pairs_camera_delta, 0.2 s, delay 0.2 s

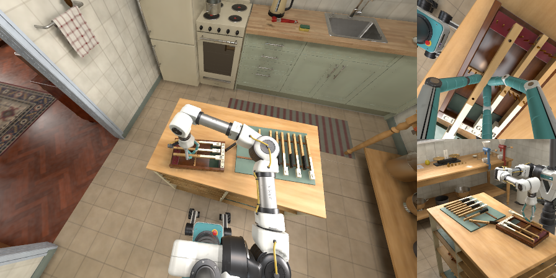R -102 91 868, 5 52 85, 9 -85 51, 6, tips 0 -15 199, 5 4 197, -5 4 197. Base. Camera 909, 0 -47 -88

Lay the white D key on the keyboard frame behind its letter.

position x=-23 y=+12 z=+12 rotation rx=+0.5 ry=-0.2 rz=-0.2 grip=+5 thumb thumb_x=+0 thumb_y=+24 thumb_z=-9 index index_x=-6 index_y=-19 index_z=-6 middle middle_x=+5 middle_y=-18 middle_z=-6 | base forward=+0 left=+0 turn_left=+0.0
